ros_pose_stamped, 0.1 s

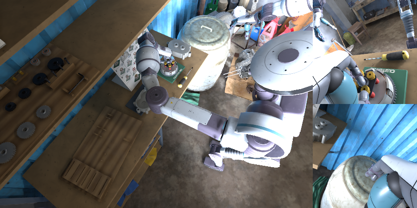R 299 -653 151, -1 0 -100, 94 -35 0, 119, tips 21 -14 152, 30 130 154, 6 130 155. L 698 -220 96, 0 -3 -100, 84 54 -2, 4, tips 24 -41 133, 27 -75 135, 9 -54 88. Base. Camera 324 556 1185, 23 -37 -90, -89 -44 -5
right_pose: {position: {x: 0.2993, y: -0.6534, z: 0.1514}, orientation: {x: 0.821, y: 0.570, z: -0.004, w: 0.000}}
right_gripper: {position: 0.1190}
right_thumb: {thumb_x: 0.0213, thumb_y: -0.0136, thumb_z: 0.1519}
right_index: {index_x: 0.0299, index_y: 0.1296, index_z: 0.1536}
right_middle: {middle_x: 0.0058, middle_y: 0.1303, middle_z: 0.1545}
left_pose: {position: {x: 0.6982, y: -0.2198, z: 0.0962}, orientation: {x: 0.479, y: 0.878, z: -0.013, w: 0.006}}
left_gripper: {position: 0.0036}
left_thumb: {thumb_x: 0.0237, thumb_y: -0.0408, thumb_z: 0.1329}
left_index: {index_x: 0.0266, index_y: -0.0752, index_z: 0.1350}
left_middle: {middle_x: 0.0087, middle_y: -0.0544, middle_z: 0.0876}
base: {forward: 0.0000, left: 0.0000, turn_left: 0.000}

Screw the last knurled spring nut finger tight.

right_pose: {position: {x: 0.2992, y: -0.6535, z: 0.1514}, orientation: {x: 0.821, y: 0.570, z: -0.003, w: 0.000}}
right_thumb: {thumb_x: 0.0212, thumb_y: -0.0135, thumb_z: 0.1519}
left_pose: {position: {x: 0.6960, y: -0.2205, z: 0.0947}, orientation: {x: 0.677, y: 0.736, z: -0.004, w: 0.000}}
left_gripper: {position: 0.0000}
left_thumb: {thumb_x: 0.0247, thumb_y: -0.0448, thumb_z: 0.1309}
left_index: {index_x: 0.0276, index_y: -0.0707, index_z: 0.1330}
left_middle: {middle_x: 0.0087, middle_y: -0.0544, middle_z: 0.0861}
